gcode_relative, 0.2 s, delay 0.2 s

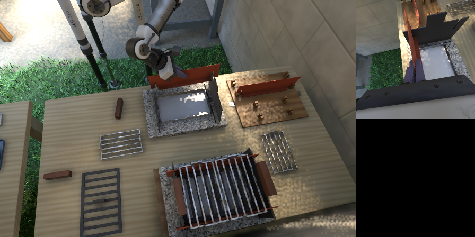R 538 287 146, 3 69 -72, 100 -1 3, 3. Base. Camera 1037 148 824, -42 11 -90, 19 98 3

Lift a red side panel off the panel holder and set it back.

G91 G1 X-0.1 Y0.4 Z15.1 A0.0 B0.0 C0.0 S0.0
